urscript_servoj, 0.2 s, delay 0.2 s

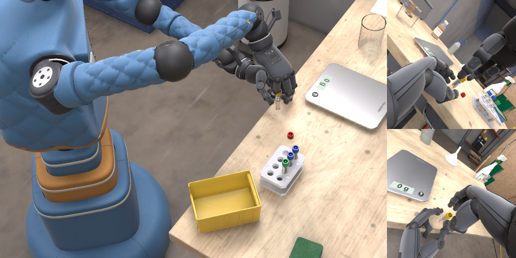R joints 121 20 -125 76 84 -86 115, 648 -236 88, 0 0 -100, 45 -89 0, 37, tips 17 20 123, 26 73 125, 6 74 124, -13 40 67. L joints 62 -8 -65 50 39 -1 92, 647 -232 38, 3 -100 -10, -100 -3 0, 27, tips 16 -25 123, 25 -68 124, 6 -68 124, -13 -40 66. Torso joints 307. Camera 314 -1375 1409, 5 62 -78, 98 -17 -7
servoj([2.1194, 0.3424, -2.1743, 1.3347, 1.4735, -1.5061, 2.0105]) # right
rq_move(156) # right
set_thumb([0.017, 0.020, 0.123]) # right
set_index([0.026, 0.073, 0.125]) # right
set_middle([0.006, 0.074, 0.124]) # right
set_ring([-0.013, 0.040, 0.067]) # right
servoj([1.0839, -0.1427, -1.1398, 0.8748, 0.6852, -0.0252, 1.6116]) # left
rq_move(184) # left
set_thumb([0.016, -0.025, 0.123]) # left
set_index([0.025, -0.068, 0.124]) # left
set_middle([0.006, -0.068, 0.124]) # left
set_ring([-0.013, -0.040, 0.066]) # left
set_torso([0.307])

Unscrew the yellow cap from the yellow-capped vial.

servoj([2.1005, 0.3433, -2.1770, 1.3386, 1.4602, -1.4950, 2.0253]) # right
set_index([0.026, 0.074, 0.125]) # right
set_middle([0.006, 0.073, 0.124]) # right
rq_move(183) # left
set_thumb([0.016, -0.025, 0.122]) # left
set_index([0.026, -0.068, 0.125]) # left
set_middle([0.006, -0.067, 0.124]) # left
set_ring([-0.013, -0.040, 0.067]) # left
